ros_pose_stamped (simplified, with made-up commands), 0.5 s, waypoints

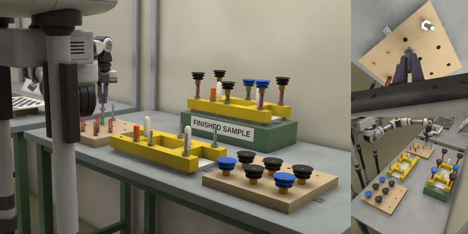R 677 450 97, 0 0 -100, 92 -39 0, 9. Base. Camera -397 -976 407, 71 67 -21, 69 -72 2
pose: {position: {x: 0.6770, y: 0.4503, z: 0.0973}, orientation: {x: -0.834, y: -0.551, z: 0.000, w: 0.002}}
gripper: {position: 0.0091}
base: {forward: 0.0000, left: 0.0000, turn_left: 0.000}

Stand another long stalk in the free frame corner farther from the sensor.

pose: {position: {x: 0.6796, y: 0.2513, z: 0.1079}, orientation: {x: -0.837, y: -0.547, z: -0.001, w: 0.000}}
gripper: {position: 0.0000}
base: {forward: 0.0001, left: -0.0001, turn_left: 0.000}
